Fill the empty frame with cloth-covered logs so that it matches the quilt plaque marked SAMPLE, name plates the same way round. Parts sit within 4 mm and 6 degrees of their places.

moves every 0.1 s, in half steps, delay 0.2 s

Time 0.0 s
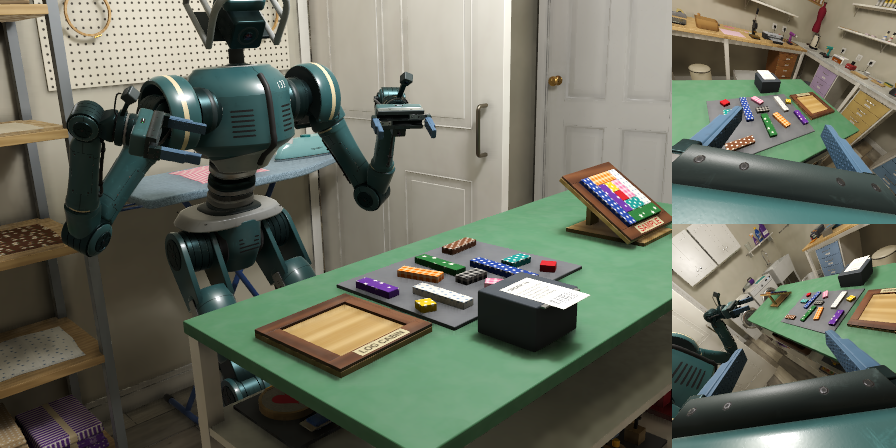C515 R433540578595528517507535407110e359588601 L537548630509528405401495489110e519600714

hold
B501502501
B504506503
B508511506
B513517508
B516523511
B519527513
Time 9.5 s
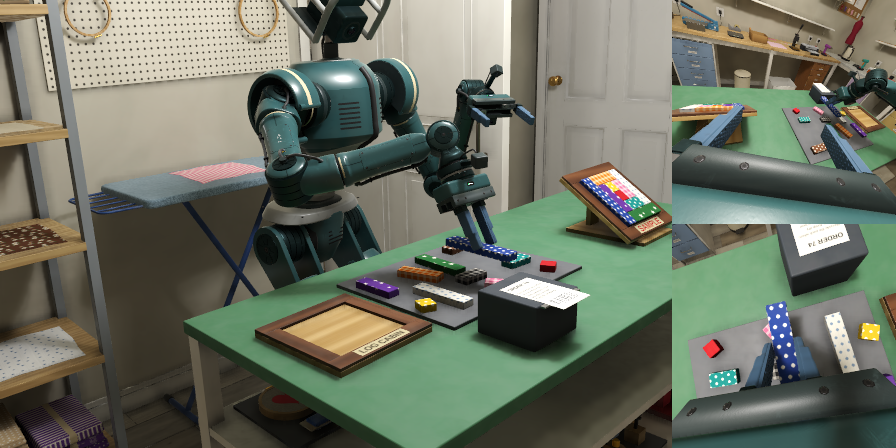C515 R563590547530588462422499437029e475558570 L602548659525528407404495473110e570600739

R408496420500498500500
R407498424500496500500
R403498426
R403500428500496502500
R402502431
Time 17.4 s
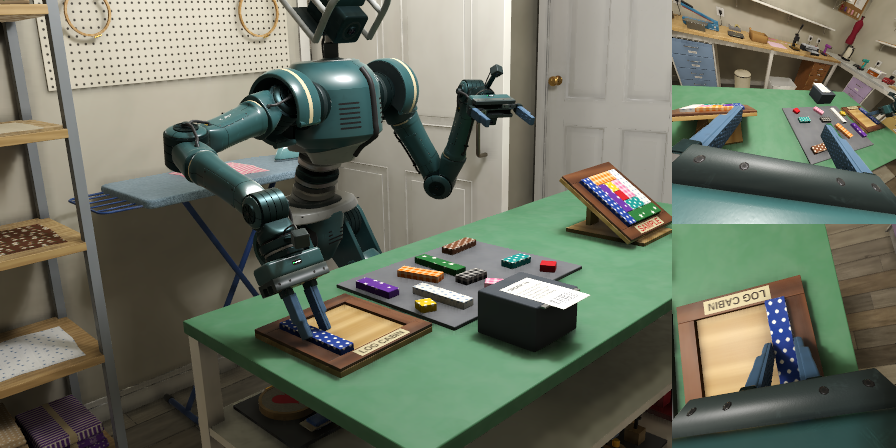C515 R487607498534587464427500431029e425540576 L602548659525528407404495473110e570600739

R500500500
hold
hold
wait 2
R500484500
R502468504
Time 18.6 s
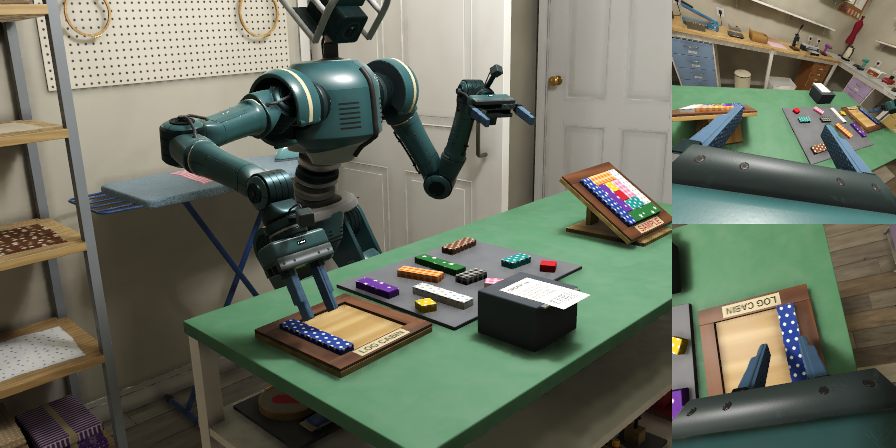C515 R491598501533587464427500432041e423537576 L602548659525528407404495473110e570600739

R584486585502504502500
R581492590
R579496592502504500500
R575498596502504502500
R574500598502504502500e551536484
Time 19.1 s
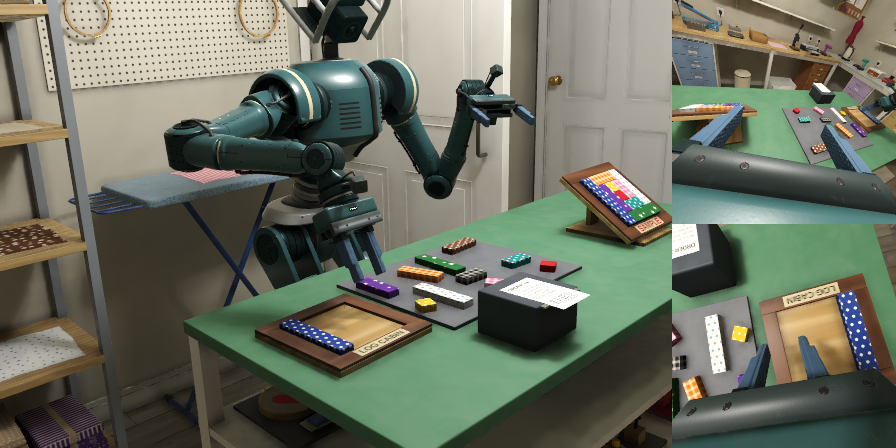C515 R512592522531588464425499434041e427540575 L602548659525528407404495473110e570600739

R570502601
R568504599502504500500
R564508603
R562510604502504502500
R556516604
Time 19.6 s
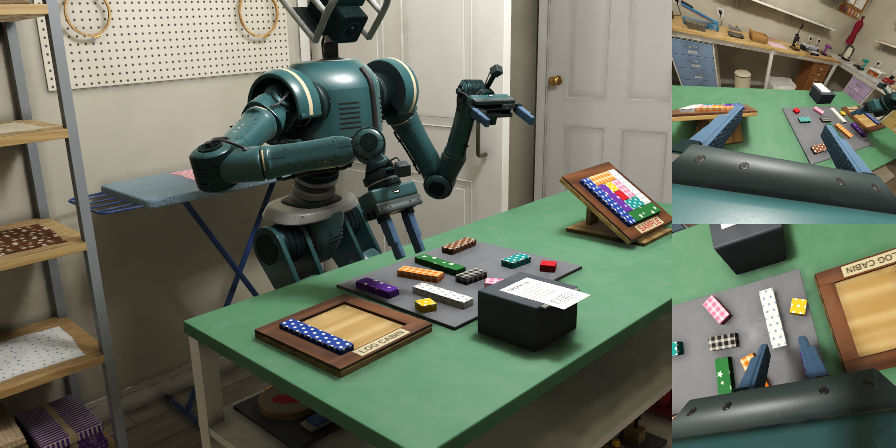C515 R532592549529588464423500437041e441551571 L602548659525528407404495473110e570600739

R552522601502502502500
R539530582502502502500
R527534557500502500500
R514530531500502500500
R505520511
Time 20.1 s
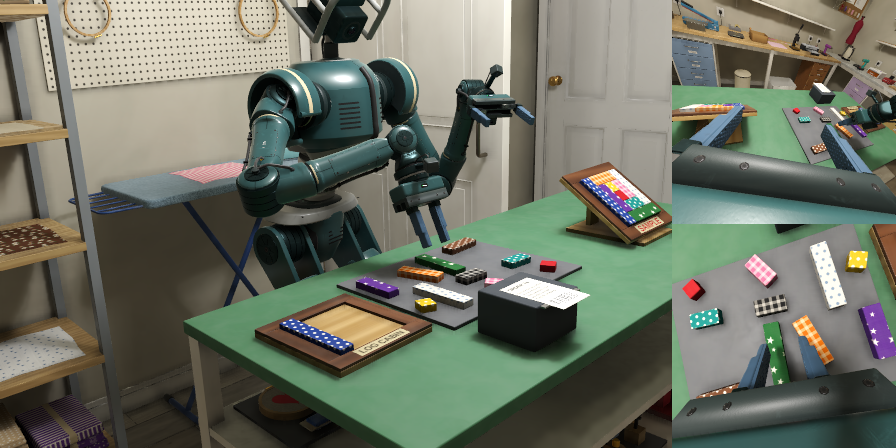C515 R546596575527589464421499439041e461564572 L602548659525528407404495473110e570600739

hold
R500504500
hold
hold
hold
R500516498
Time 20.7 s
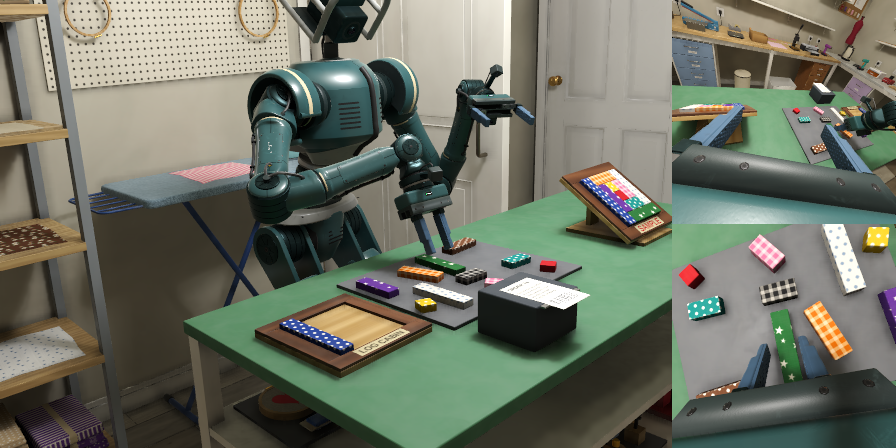C515 R548601579527589464420499440041e464567573 L602548659525528407404495473110e570600739

R502530498500498500500
R500530498
R500520498
R500512500
hold
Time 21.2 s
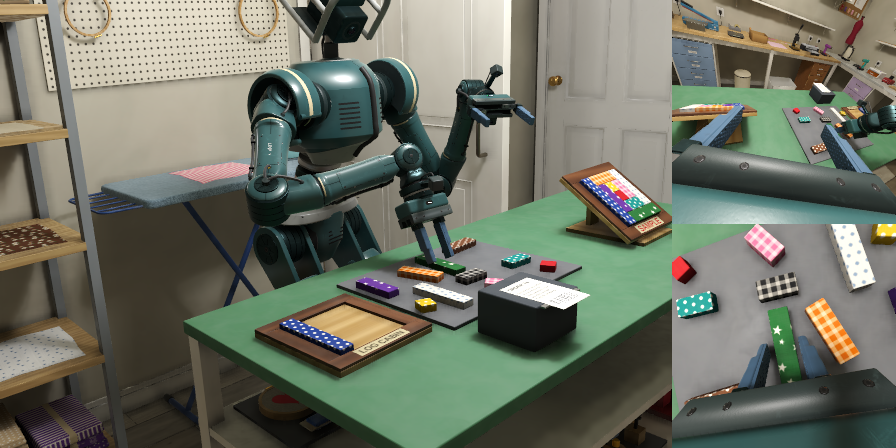C515 R548606578527589464421499439041e463568574 L602548659525528407404495473110e570600739

hold
hold
R500498500502500500460
hold
hold
hold
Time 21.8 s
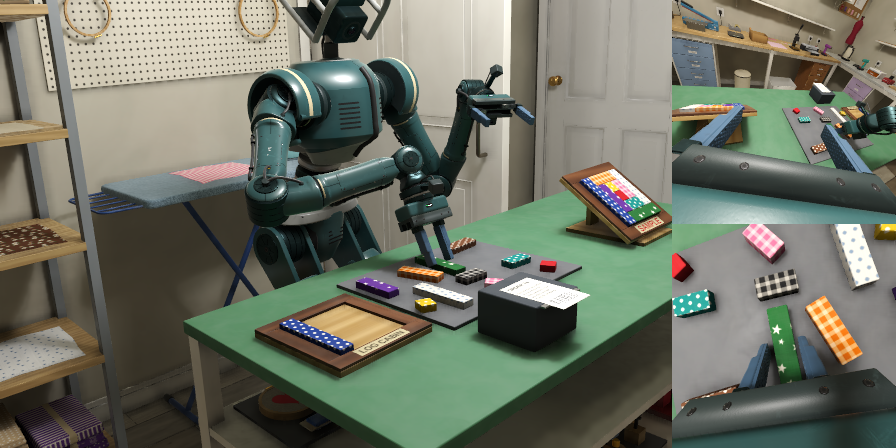C515 R548607578527589465421500439035e463568574 L602548659525528407404495473110e570600739

hold
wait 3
R500486500
R500468496498502500500
R494450481498510500500
R488444461500522500500
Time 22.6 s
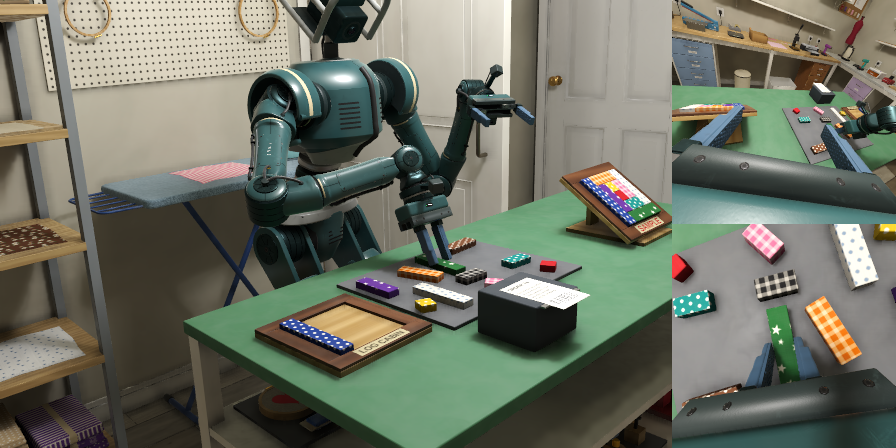C515 R548606578527589464421500439029e463568574 L602548659525528407404495473110e570600739

R478450428500538500500
R469462401500552500500
R461476390500558500500
R457486386500560500500e493474489
R453494389500558500500e490464485
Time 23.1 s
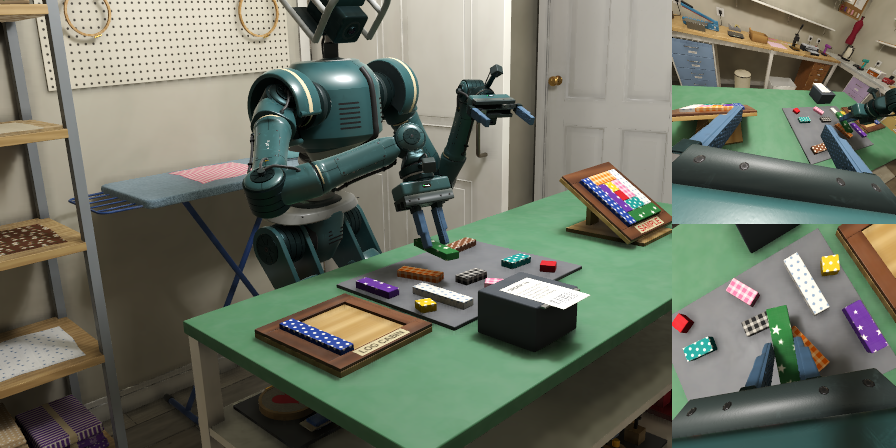C515 R544594564517589458408500462029e463563572 L602548659525528407404495473110e570600739

R451496389500558500500e495468489
R447498391498558500500
R446500393498556500500
R444506398500556500500
R442508400500556500500e519482494
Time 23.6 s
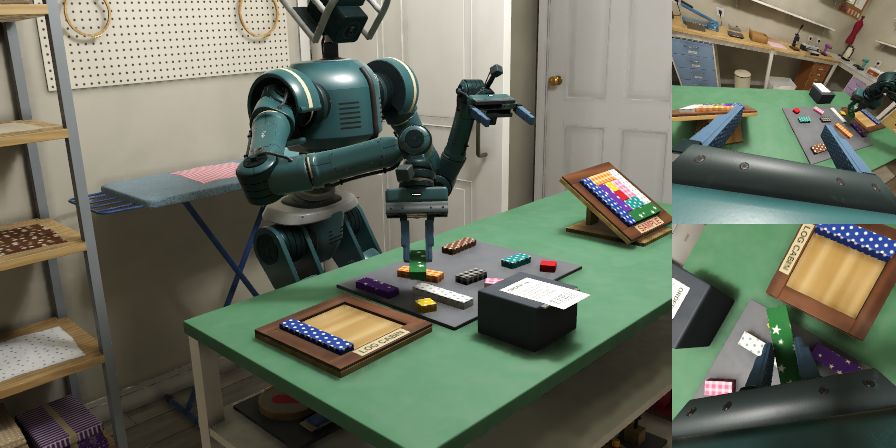C515 R531592534492589456401499516029e462556569 L602548659525528407404495473110e570599739

R439516402500554502500e523476493
R437522408498552502500
R452530429498540500500
R468534451498526500500
R483528474498514500500
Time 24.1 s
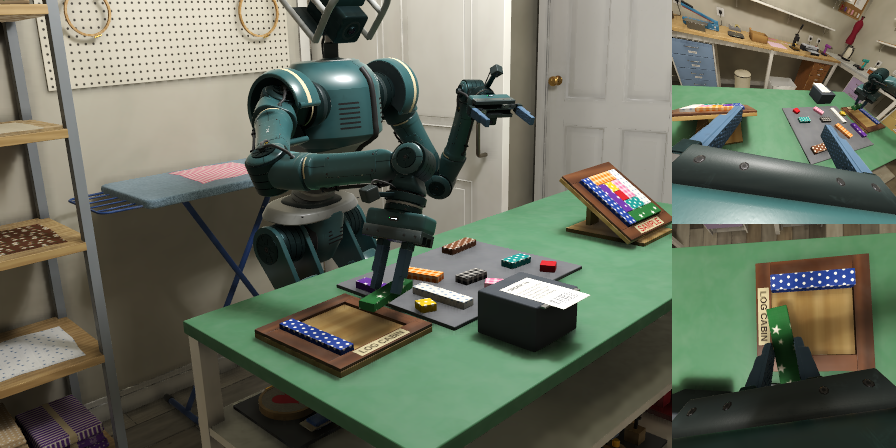C515 R514595508471589466422498563029e468551567 L602548659525528407404495473110e570600739

R495520491
hold
hold
hold
hold
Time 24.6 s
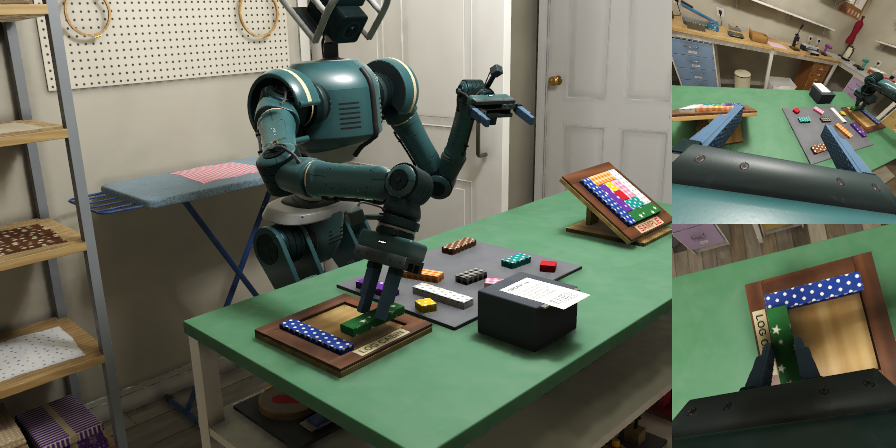C515 R509601501466589470431499573029e472552568 L602548659525528407404495473110e570600739

hold
R500506502500500498500
R502510502
R502510502502500498500
R502510500
R498506498
R493504495
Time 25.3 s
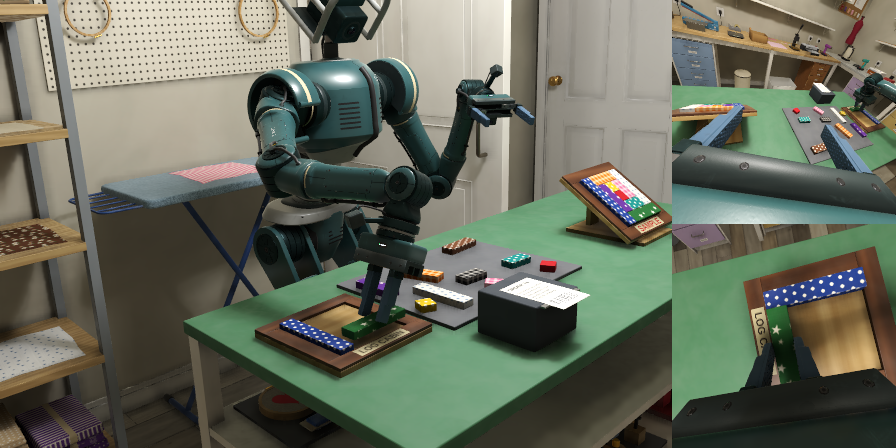C515 R510603501467590470431499572029e472553568 L602548659525528407404495473110e570600739

R493504495
R498510498
R500510502
R502510502
R506508497
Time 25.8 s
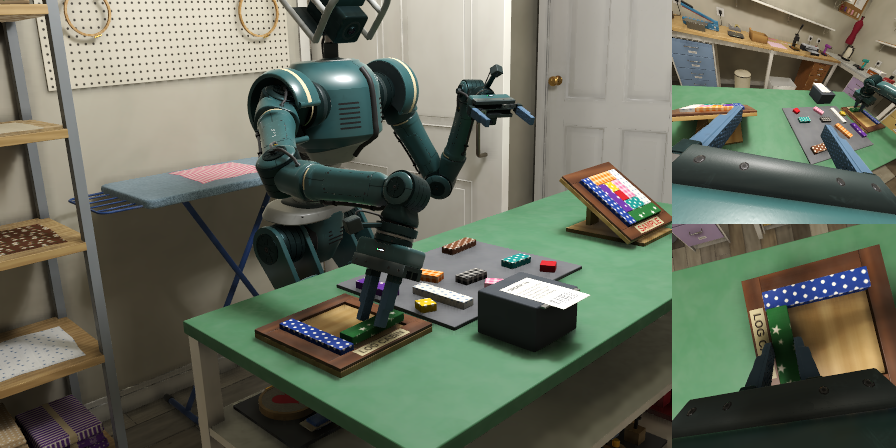C515 R509604500468590470431499572029e471553568 L602548659525528407404495473110e570600739

R508508495
hold
hold
hold
R500500500500500500512
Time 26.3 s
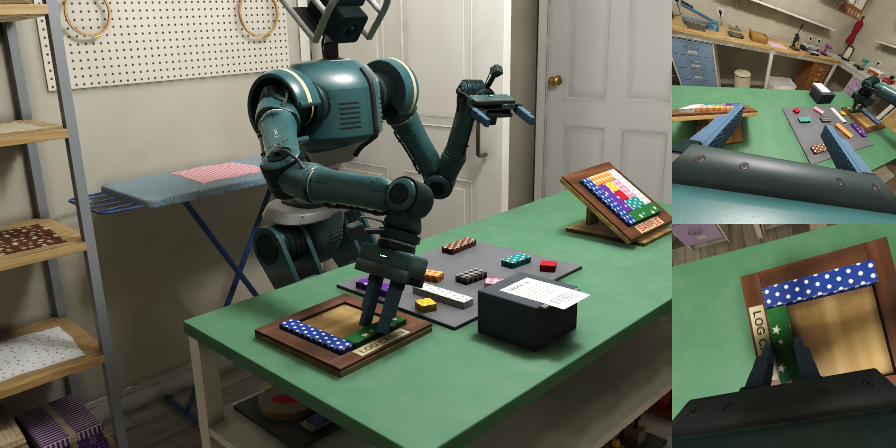C515 R510606500467590470431499572029e473554569 L602548659525528407404495473110e570600739

hold
hold
hold
hold
hold
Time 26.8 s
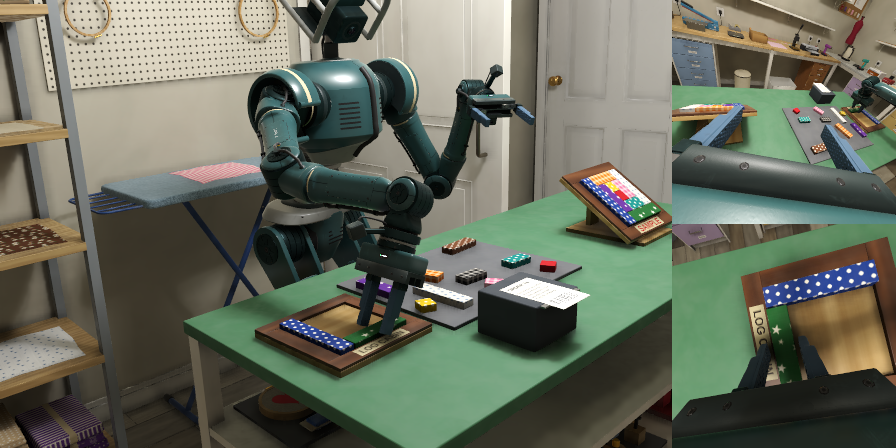C515 R510606500468590470431499572041e473554569 L602548659525528407404495473110e570600739

R500484500
R502468502500498500500
R513450511498486500500
R525442523498470500500
R538450536498450500500
R548468547498438502500
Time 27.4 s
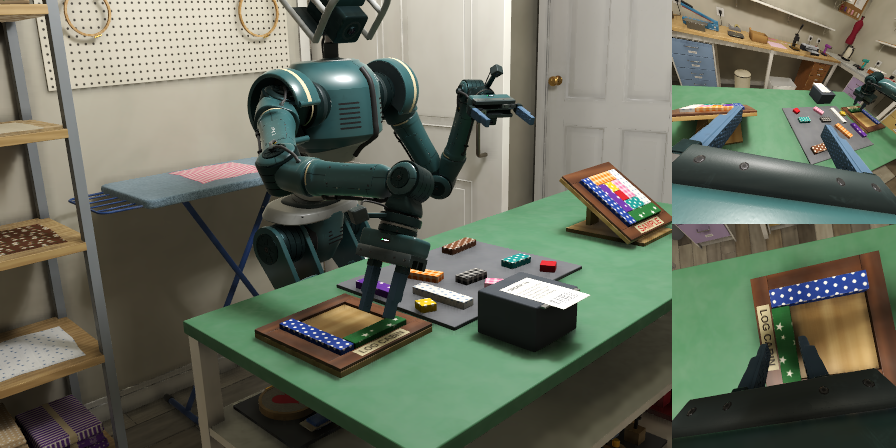C515 R512599502470589467426500567041e471552568 L602548659525528407404495473110e570600739

R552484552498432502500
R554492554498432502500
R552498554500432500500
R553500556500432500500
R551502557498432500500
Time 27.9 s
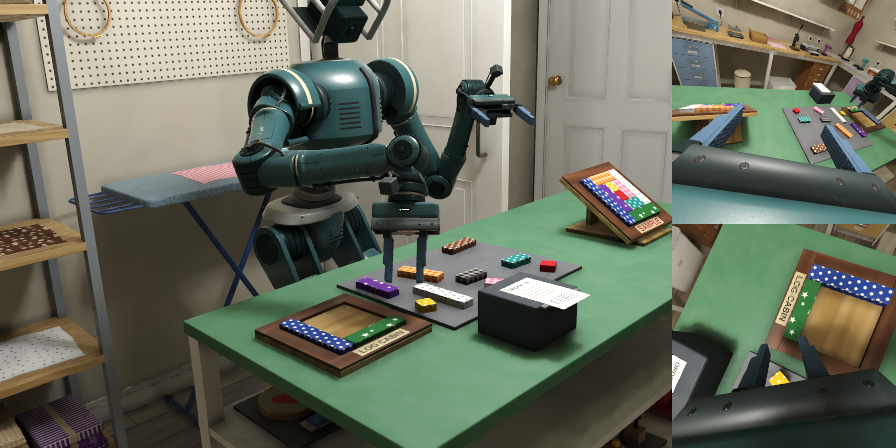C515 R525592515493588454401499515041e460551567 L602548659525528407404495473110e570600739

R551506559498432498500
R549514561498432498500
R545520559498434498500
R538532550500446500500
R526538535500462500500
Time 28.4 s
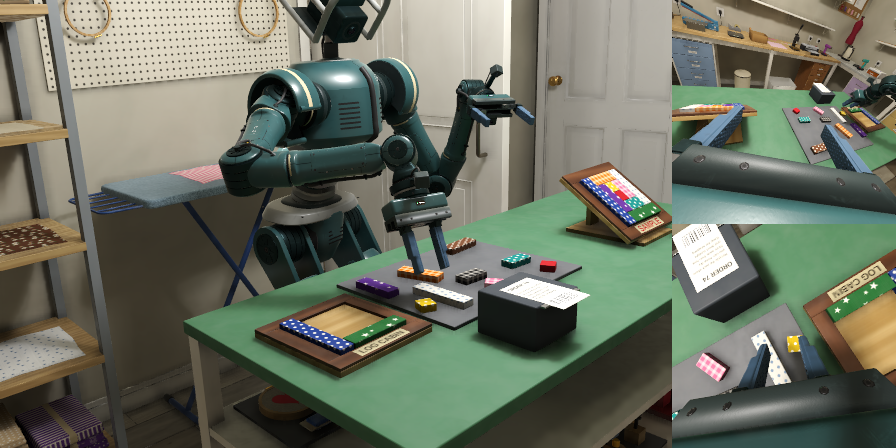C515 R539594530522588457412499453041e453551568 L602548659525528407404495473110e570600739

R514532521500478498500
R505520508
hold
hold
R500500500
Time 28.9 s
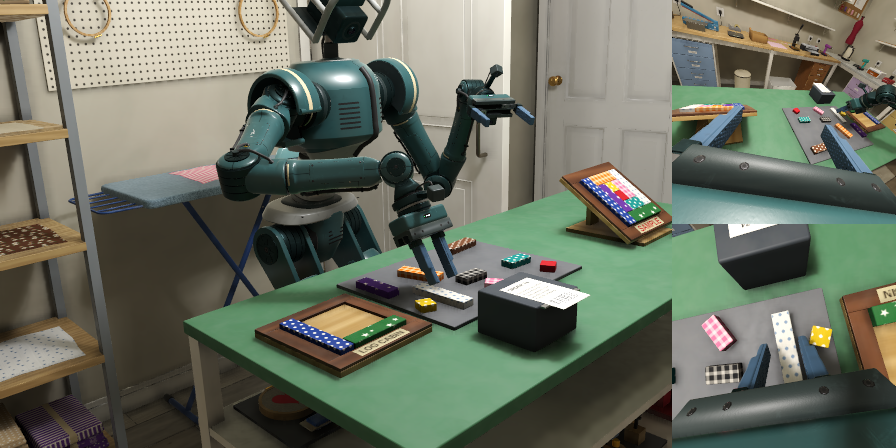C515 R544601537533587464426500432041e451554569 L602548659525528407404495473110e570600739

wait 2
R500516498502500502500
R500530498
R500530498
R500520500
R500510500
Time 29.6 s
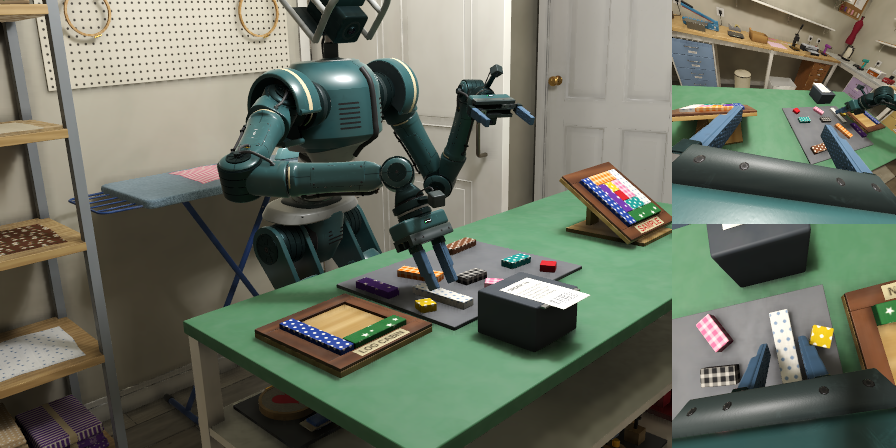C515 R544605536532588465426500433041e452555569 L602548659525528407404495473110e570600739

hold
hold
hold
R500500500500500500460
hold
hold
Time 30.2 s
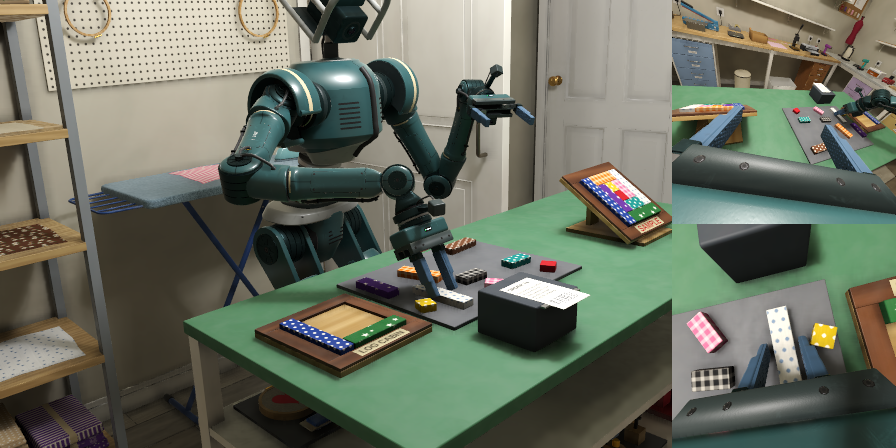C515 R544607536532588465426500433041e452556570 L602548659525528407404495473110e570600739

hold
hold
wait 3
R500484500
R500466500
R491446495
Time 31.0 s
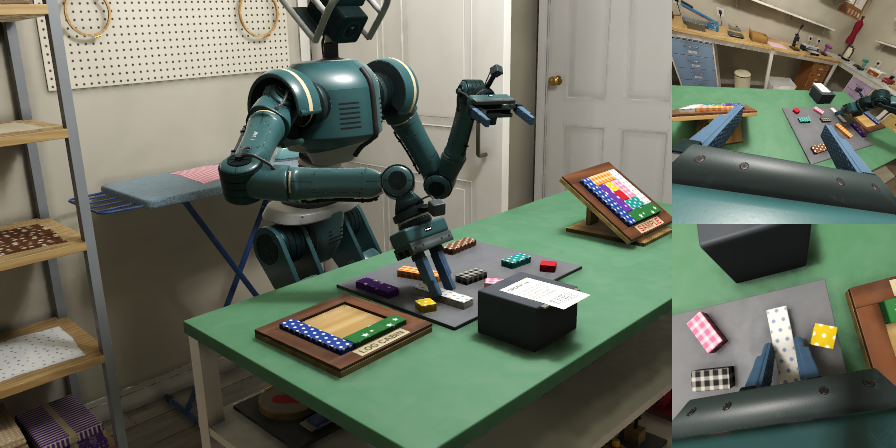C515 R544607536532588465426500433029e452556570 L602548659525528407404495473110e570600739

R477438489
R447442476
R420456465500498500500
R405476460
R401494459500498500500
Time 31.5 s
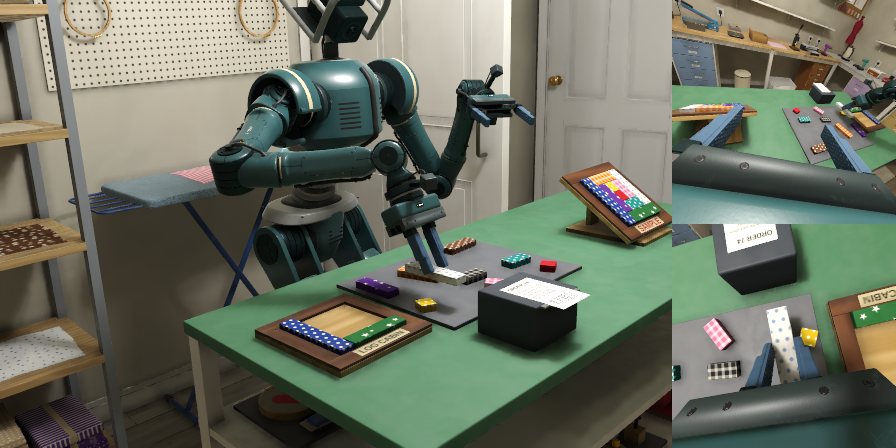C515 R538594534532588464426500433029e447550569 L602548659525528407404495473110e570600739

R399508461500498500500
R403520465500498500500
R427534474
R456542485
R479534494
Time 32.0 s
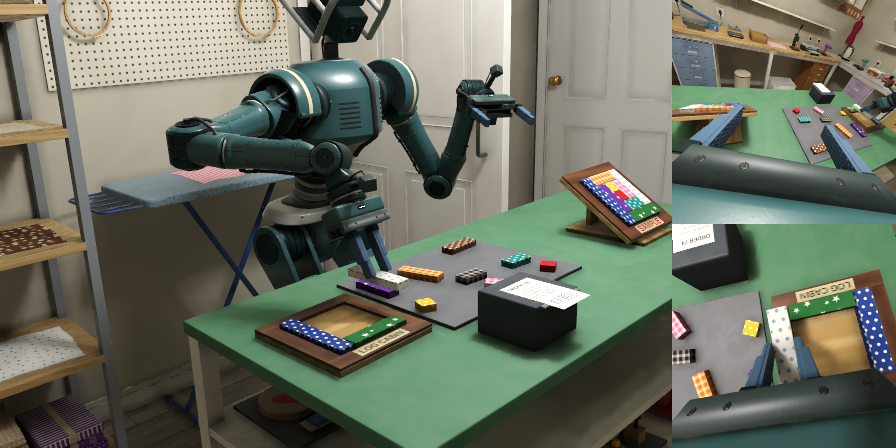C515 R512593524533588465427500431029e426538575 L602548659525528407404495473110e570600739

R492520499500500500500
R498508500
hold
R502500500
hold
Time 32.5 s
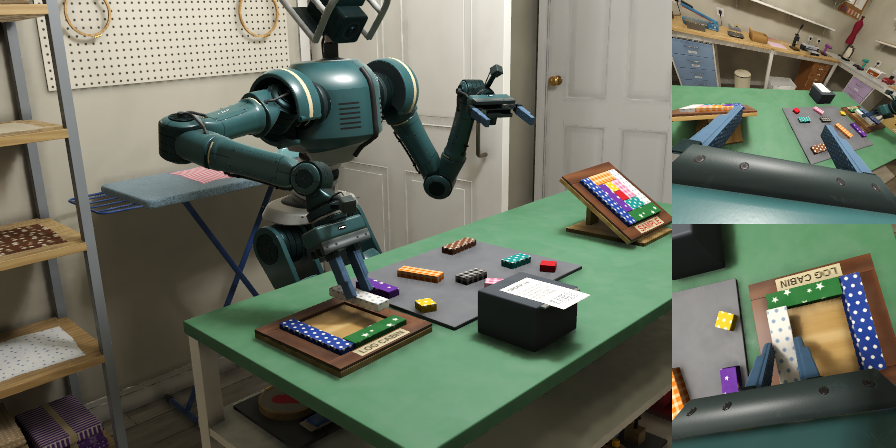C515 R505600522533588465428500431029e423536577 L602548659525528407404495473110e570600739

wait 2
R500508496
R499516494
R500516496
R500512498
R502508498
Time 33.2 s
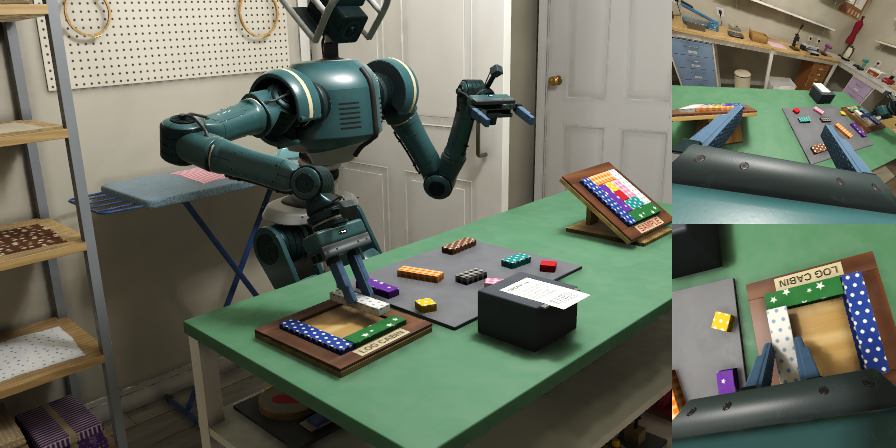C515 R506603521533588465428500431029e423537576 L602548659525528407404495473110e570600739

R506504495
R504504496
R502508498
R500510500
R500510502
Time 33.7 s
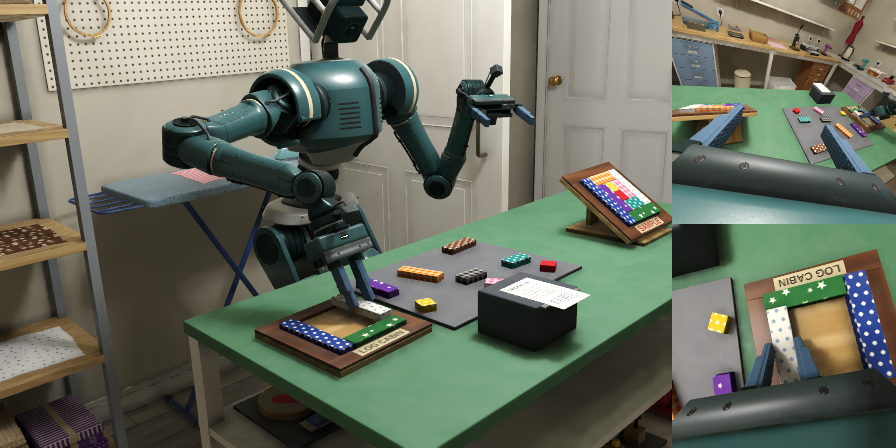C515 R506604520533588465428500431029e424538576 L602548659525528407404495473110e570600739

R502510504
R503508508
R503504506
hold
hold
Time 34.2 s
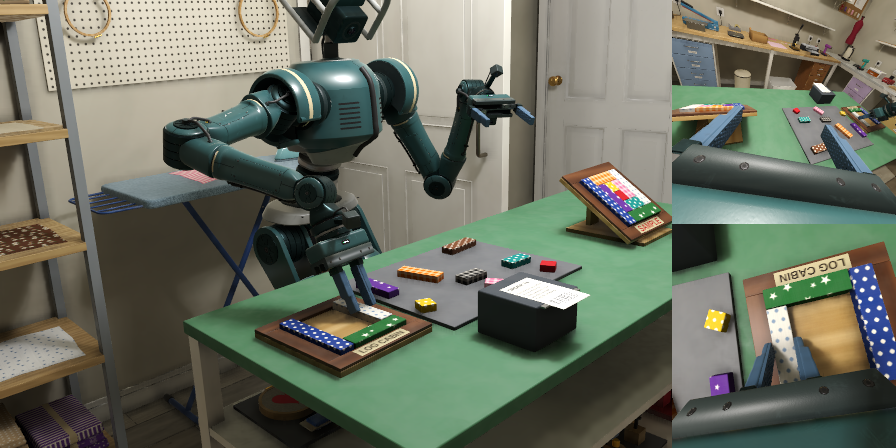C515 R507607521533588465428500431029e425539576 L602548659525528407404495473110e570600739

R502500500500500500512
hold
hold
hold
hold
hold
